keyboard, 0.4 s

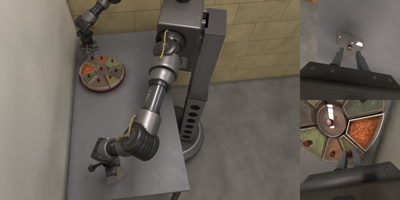R -387 1161 1083, 0 100 0, -93 0 -37, 16. L -191 1191 354, -1 100 0, -19 0 98, 38. Base. Camera 1257, 0 84 54, 100 0 0

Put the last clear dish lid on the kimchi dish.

R> a1 f3 x16
